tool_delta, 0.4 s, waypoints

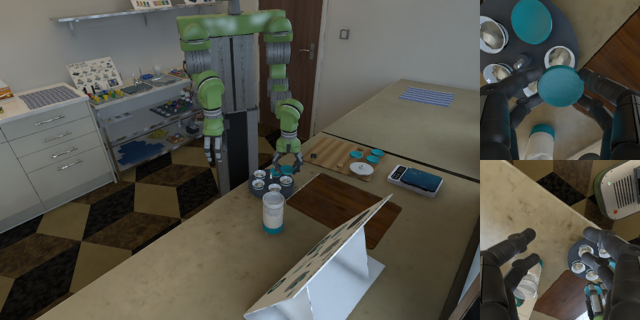R -108 525 874, 0 100 1, 16 -1 99, 57, tips 18 -37 146, 18 36 147, -18 36 147, -18 -36 147. L 162 654 944, 0 100 0, 99 0 -13, 40, tips 19 28 146, 18 -28 146, -18 -28 146, -18 29 146. Base. Camera 759, -2 54 84, 100 5 0

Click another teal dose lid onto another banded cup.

R500500500500500500501t500500500i500500500m500500500r500500500 L515499547500500500484t499474490i501536484m501537484r501462484 B500500500
